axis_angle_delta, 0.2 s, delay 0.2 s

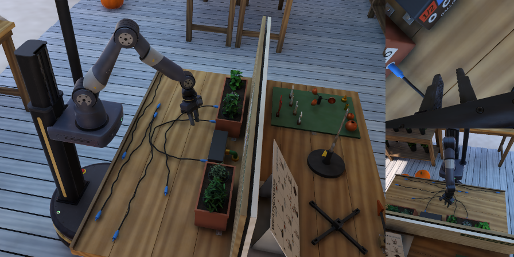R 560 86 87, 22 -12 -97, -47 -88 0, 24. Base. Camera 781 -1210 1222, -13 73 -67, 98 20 3

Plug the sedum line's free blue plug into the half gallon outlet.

position: -1.1 -10.4 -0.1; rotation: -0.02 0.02 -1.00 14.2
base: 0.0 0.0 0.0
